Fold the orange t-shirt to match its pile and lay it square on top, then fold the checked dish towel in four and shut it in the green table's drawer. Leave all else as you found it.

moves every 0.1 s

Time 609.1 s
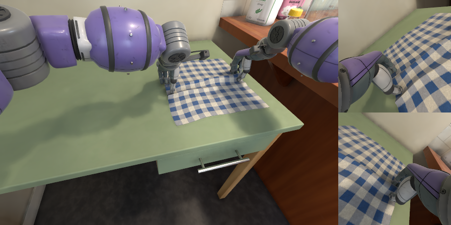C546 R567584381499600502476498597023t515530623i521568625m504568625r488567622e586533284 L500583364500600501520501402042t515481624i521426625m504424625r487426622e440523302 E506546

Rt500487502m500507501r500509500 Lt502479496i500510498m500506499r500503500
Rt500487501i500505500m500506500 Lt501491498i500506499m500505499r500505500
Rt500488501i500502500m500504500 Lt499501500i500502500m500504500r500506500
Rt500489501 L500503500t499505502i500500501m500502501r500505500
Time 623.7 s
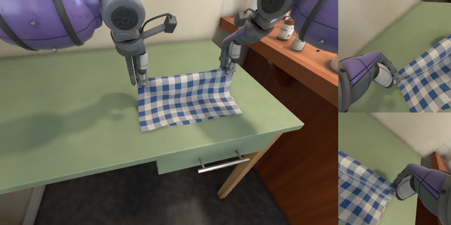C546 R546565359504599487476513596000t516544622i520559625m504557625r488553622e592521280 L480565343503599487520487403002t516458623i521442625m504442625r488446622e415514292 E506546

R496513514 L497514514
R496513514500500500500 L496513514
R497512514 L496512514
R497512514 L497512514
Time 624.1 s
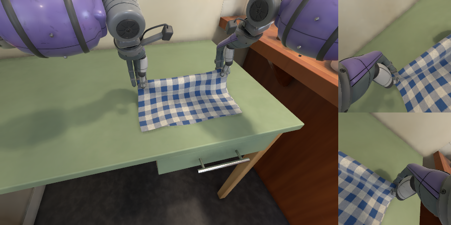C546 R545571365503599487476514596000t516544622i520559625m504557625r488553622e586524283 L478571349503599487520486403002t516458623i521442625m504442625r488446622e416517293 E506546

R496512514 L497512514
R496513515 L497513515
R497512515 L496511515
R497511515 L496511515
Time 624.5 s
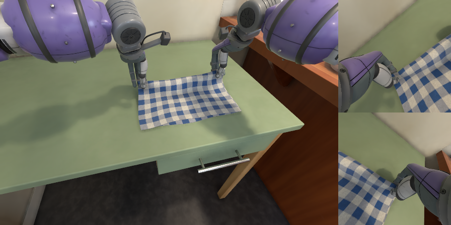C546 R543576371504599487476514596000t516544622i520559625m504557625r488553622e580527287 L477576355503599487520486403002t516458623i521442625m504442625r488446622e417520295 E506546

R496510515 L496510515
R495510516 L496510516e507504504
R496508516 L496508515e506502503
R497507515 L497507514e505502502
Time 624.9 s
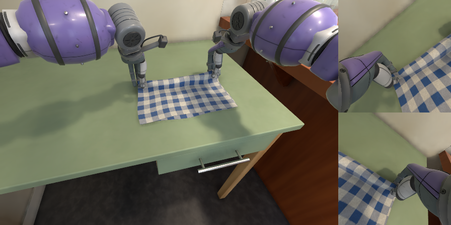C546 R541580378503599487476514596000t516544622i520559625m504557625r488553622e570529291 L475580361503599487520487403002t516458623i521442625m504442625r488446622e420522296 E506546

R498504511 L498505511
R498502508 L498503508
R499501505 L499501504
hold
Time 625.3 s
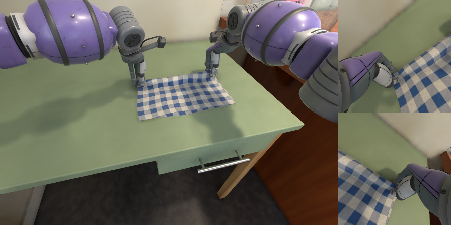C546 R541581381503599487476514596000t516544622i520559625m504557625r488553622e563530292 L474582365503599487520487403002t516458623i521442625m504442625r488446622e421523297 E506546

hold
L500500500
R500500500
hold
Rt502517492 L500500501
Rt501512495i500488496m500495498r500501500 L500499501500499500500t502486494i500511496m500505498r500499500
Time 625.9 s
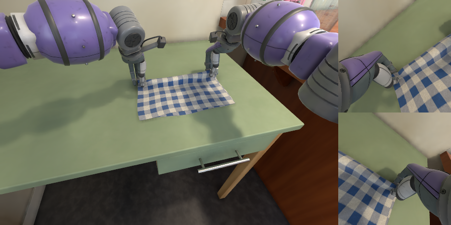C546 R541581381504599487476513596000t516544622i520559625m504557625r488553622e563530292 L474582365503599487520487403002t516458623i521442625m504442625r488446622e421523297 E506546

R500500501t500499500i501495499m500500499r500505500 Lt500498500i500504499m500501500r500496500
R500500502501500500500t499491502i501500500m500502500r500507500 L500499501501500500500t499507501i500499500m500499500r500494500
R499500502501500501500t499489502i501501500m500503500r500507500 L500500502t499509501i500497500m500498500r500494500
R499500502502500501500t499488502i500505500m500505501r500506500 L500500502502500501500t499511501i500495500m500496500r500495500
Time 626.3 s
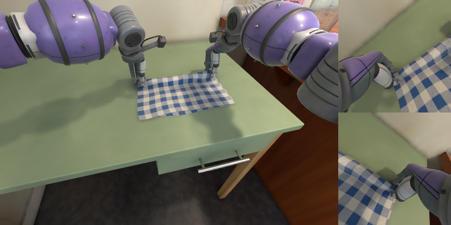C546 R540581382503599488476512596008t515536624i521559625m504559625r488559622e563530293 L474581366503599488520488403008t515464624i521441625m504441625r488440622e422523297 E506546

R500500502502500501500t500495501i500503501m500503501 L500500502502500501500t500505501i500497501m500497501
R500500502503500500500t500496500i500504500m500504500r500504500 L500500503503500501500t500504500i500496500m500496500r500496500
R499500503503500501500t500499500m500502500 L499500503503500500500
R499500503503500501500t500496500i500505500m500505500r500505500 L499500503503500500500t500504500i500496500m500495500r500495500
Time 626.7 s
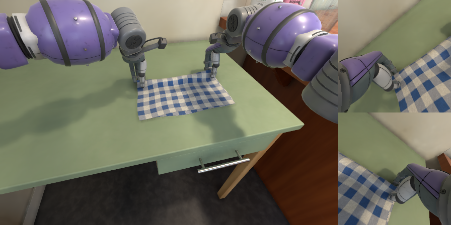C546 R540581383502600492476508597019t515530624i521564625m504564625r488564622e565531292 L474581367502600492520491402020t515471624i521436625m504436625r488436622e422523297 E506546

R499500503503500501500t500498500i500502500m500502500r500502500 L499500503503500501500t500502500m500498500r500497500
R499500503503500500500t500495500i500505500m500505500r500505500 L499500503503500501500t500505500i500495500m500495500r500495500
R500500503503500500500t500498500i500502500m500502500r500502500 L499500503503500501500t501502500i500498500m500498500r500498500
R499500503503500501500t500494500i500505500m500505500r500505500 L499500503503500500500t501505500i500495500m500495500r500495500
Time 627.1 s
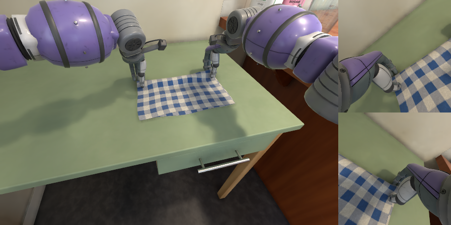C546 R540581385502600496476504597028t515526624i521569625m504569625r488569622e566531292 L474581368501600496521496402029t515475624i521431625m504431625r488431622e421523297 E506546

R499500503503500501500t500498500i500502500m500502500r500502500 L500500502503500500500t500503500i500498500m500498500r500498500
R499500502503500501500t500494500i500506500m500505500r500505500 L500499502503500501500t500506500i500495500m500495500r500495500
R499499502503500501500t500498500i500502500m500502500r500502500 L499499503503500501500t500502500i500498500m500498500r500498500
R500499503503500501500t500494500i500505500m500506500r500506500e504497499 L499499503503500501500t500505500i500494500m500495500r500495500
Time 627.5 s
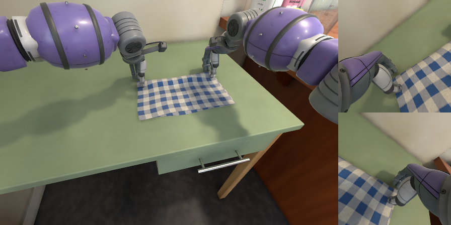C546 R539581386500600500476500597037t515521624i521573625m504573625r488574622e568532291 L474581370500600500520500402038t515480624i521427626m504427625r487426622e421523296 E506546

R500499503503500501500t500498500i500501500m500502500r500502500 L499500503503500500500t500502500i500498500m500498500r500498500
R500499503503500501500t500494500i500506500m500506500r500506500 L499499503503500500500t500506500i500495500m500494500r500494500
R499499503503500500500t500498500i500502500m500501500r500501500 L500499503503500501500t500502500i500498500m500498500r500498500
R499499503503500500500t500494500i500506500m500506500r500506500 L500499502503500501500t500506500i500494500m500494500r500494500
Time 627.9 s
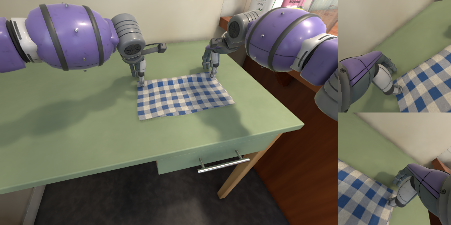C546 R539581387499600504476496597046t515516624i521577625m504578625r488578622e569531291 L473580371500600504520504402046t515484624i521423626m503422625r487422622e420524296 E506546

R499499503503500501500t500498500i500502500m500501500r500501500 L500499502503500501500t500502500i500498500m501498500r500498500
R500499502503500501500t500494500i500506500m500506500r500506500 L499499502503500500500t500506500i500495500m501495500r500495500
R500499502t500498500i500502500m500502500r500502500 L500499503502500500500t500502500i500498500m500498500r500498500
R500499502502500500500t500496500i500504500m500504500r500504500 L499499502502500500500t500504500i500496500m500496500r500496500
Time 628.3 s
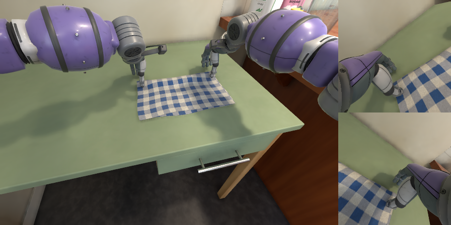C546 R539580388498600508476492597057t514511624i521583626m504583625r488583622e570531291 L473580372499600508520509402057t515489624i521417626m504417625r487417622e420524296 E506546

hold
hold
R500500500
L500500501
hold
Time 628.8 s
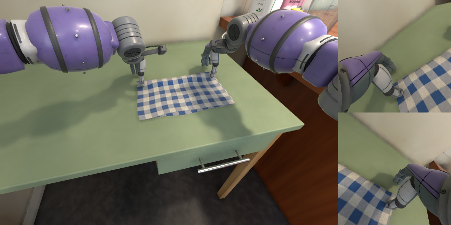C546 R539580389498600510476490597061t514509624i521585626m504585625r488585622e571531291 L473580373498600510520510403061t515491624i521415626m504415625r487414622e420524296 E506546

hold
R500500499t501501500i500498500m500499500r500499500 L501500499t500499500i500502500m500502500r500502500
R500501499499500500500t501506500r500497500 L501501498499500500500t501494500m500501500r500504500
R501501498t500503500m500498500r500498500 Lt500497500m500502500r500502500
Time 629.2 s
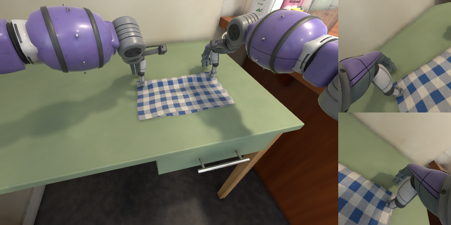C546 R539580388498600509476491597056t515512625i521584626m504584625r488584622e571531291 L473580372498600509520509402057t515488624i521417626m504416625r487417622e420524296 E506546

R500500498498500500500t500503500i500498500r500496500 L500501498498499500500t500497500r500504500
R501500498t500510499i500494499m500496499 Lt500491500i500506500m500504500r500505500
R500500499499500500500t500503500i500496500m500495500r500496500 L500500498499500500500t500497500i500505500m500505500
R501501498499500500500t500501500m500498500 L500500498499500500500t500501500i500501500m500502500
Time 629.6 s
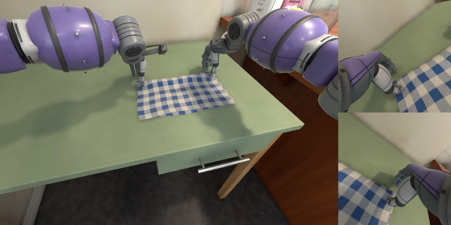C546 R539580388498600507476493597046t515518624i521579625m504579625r488580622e571531290 L473580371498600507521507402047t515483624i521421626m504420625r487422622e420524296 E506546

R500501498499500500500t500506499i500495500m500497500r500496499 L501500498t500495500i500503500m500502500r500504499
R500500498499500500500t500501500i500497500m500496500 L501500498499500500500t500499500m500502500r500502499
R501500499499500500500t500505500i500497500m500497500r500496500 Lt500498500r500504500
R501500499499500500500t500499500i500498500r500498500 L500501499499500500500t501491498i500507499m500505499r500505500
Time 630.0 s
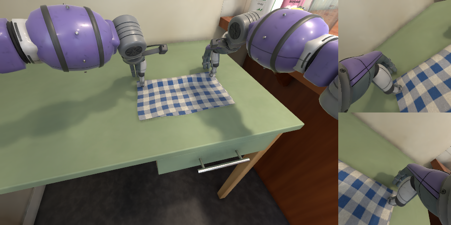C546 R539580387498600505476494597039t515521624i521575625m504576625r488575622e571531290 L473580371498600506521506402043t515481624i521424626m504422625r487426622e420524296 E506546

Rt500501500m500499500r500496500 L500501498t500497500i500505500m500505500r500503500
R500500498499500500500t500508498i500495499m500497499 L500501498499500500500m500505500
R500500498t500503500i500496500m500495500r500496500 L500500498t500498500i500502500m500501500r500503500
R500500498 Lt501488498i499507498m500502499r500504500
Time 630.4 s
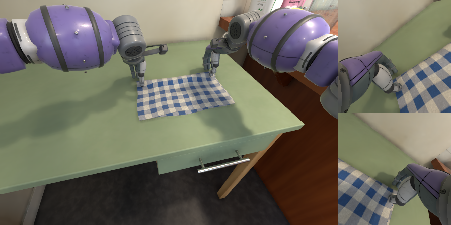C546 R539580386498600504476495597031t515525623i521571625m504572625r488571621e571531290 L474581370498600505521505402032t515476624i521430625m504427625r487429621e420524296 E506546

Rt500500501i500497500m500496500r500497500 L501500499499500499500t500497500i500503500m500504500
R501500499499500499500t500499500i500499500m500501500 L500500499e499496499
R501500499t501506499i500496500m500499500r500497500 L500501498t499502501i500501501m500504501r500502500
R500500498t500503500m500496500 L500500498t500501500i500501500m500499500r500504500
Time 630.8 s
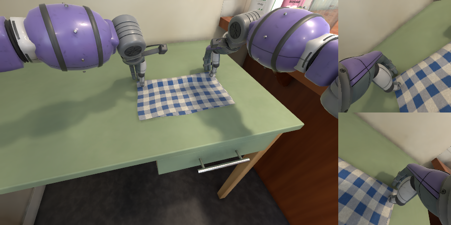C546 R540581386499600504476496597027t515527623i521567625m504571625r488568621e571531290 L474581369499600504521504402026t515473624i521433626m504432625r487433621e420523296 E506546

R500501498i500496500r500496500 Lt500493499i500505499m500501500r500505500
Rt499501501i500497500m500496500 L500500499t500497500i500503500m500504500r500502500
R500500499t500501500i500499500m500499500r500496500 L501500498t500497500i500503500m500502500r500503500
R500500498t501509498i500495499m500498500 Lt500502501i500501500m500501500r500501500
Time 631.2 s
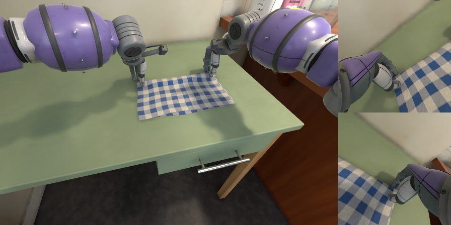C546 R540581385499600504476496597021t515529624i521564625m504566625r488563621e572531290 L474581368499600504521504402019t515469624i521437625m504434625r487437621e420523296 E506546

R501500498t500503500i500496500m500496500r500497500 Lt500498501i500504500m500505500r500503500
Rt500502501 L500500499t500497500i500503500m500505500
R501500499t499500501i500497500m500496500r500496500 L500500498t500495500i500504500m500505500r500503500
R500500498t500503500m500496500r500497500 Lt500496499i500502500m500501500r500505500
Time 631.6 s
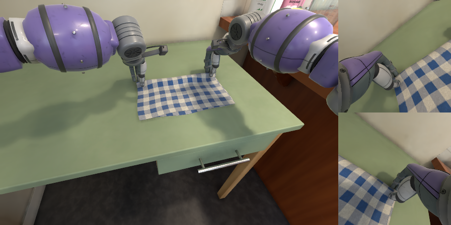C546 R540581384499600504476496597012t515533624i521559625m504561625r488560621e573531290 L474581368499600504521504402012t515466624i521441625m504439625r487440621e420523296 E506546

Rt500507498i500496499m500498499r500495500 L500499499t501488497i500506498m500503499r500505500
R500499498t501515495i499492498m500496499r500496500 L501500498t502481493i499511496m500506498r500504500
Rt502520492i499489496m500495498 L501500498t502481492i499511495m500506497
R501500498r500498500 L500500498i499510496
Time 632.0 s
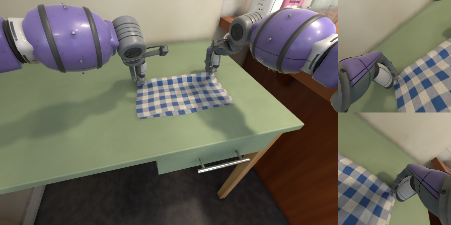C546 R540581384499600504476496597000t515541622i520555624m504558624r488555621e574531289 L474581367499600504521504402000t516458622i520444624m504443624r487445621e419523296 E506546

R500500498t502515494i500491496m500496498 L500500498m500503499r500501500
Rr500499500 Li500510497
Ri500490496r500499500 Lt502485494m500503499
R501500500t502515494i499489496r500499500 Li500511496r500501500
Rm501495498 Lm500504499
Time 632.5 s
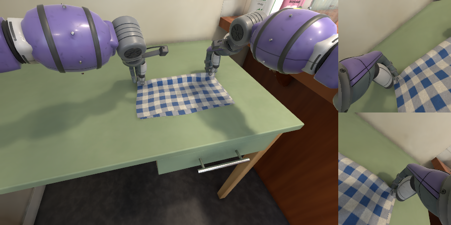C546 R540581383499600504476496597000t516542622i521556624m504558624r488554621e575531289 L474581367499600504521504402000t516458622i521444625m504443624r487446621e419523296 E506546

Rr500499500 Lt501484494r500501500
Li499512496r500501500
Lt501484493m500504498r500501500
Lt501483493i499513495m500505498r500501500
Lr500501500
R500498500 L500498500r500501500
R500496499 L500495499i499513495
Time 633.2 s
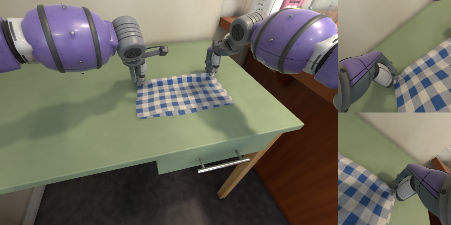C546 R540581383499600503476496597000t516542622i521556625m505557624r488553621e575531289 L474581367499600504521504402000t516458623i521444625m504444624r487448622e419523296 E506546

R500493499 L500492499r500501500
R500491499 L500491499499501500500m501505498
R500489498 L501489498
R501488497 L501488497i500514495
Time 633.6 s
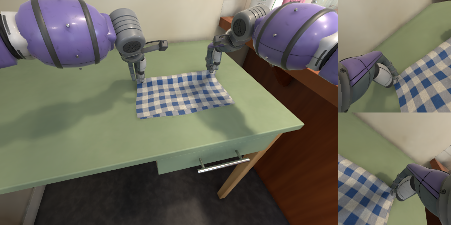C546 R540577383499600504476496597000t516542622i521556625m505557624r488553621e576529289 L474577366499600503520503402000t516458623i520444625m504444624r487449622e419521295 E506546

R501488496 L501488496
R501488496 L500488496
R501488495 L501488496t501482492m500505498
R502488494 L502488495
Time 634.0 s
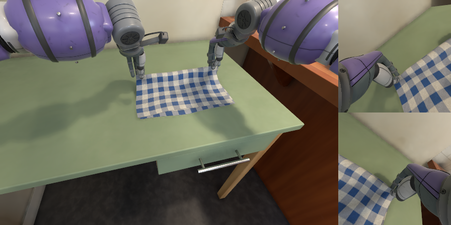C546 R541572381499600504476496597000t516542622i521556625m505557624r488553621e578527288 L475572365499600503520503402000t517458623i522444626m504445624r487449622e418519295 E506546

R501489494 L502489494
R501489494 L502489493
R502489493 L501489493r500501500e498490498
R502489493e507491496 L501490493
